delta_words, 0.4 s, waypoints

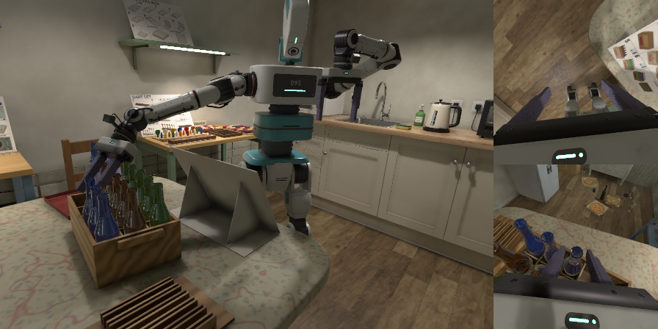R -439 320 768, -35 70 -62, -87 0 50, 52. L 328 122 1048, 0 100 0, -96 0 -27, 128. Base. Camera 1250, 1 28 96, 100 -4 0

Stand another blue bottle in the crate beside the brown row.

R left 1 up 30 away 2 tipaway 0 L right 0 B500500500
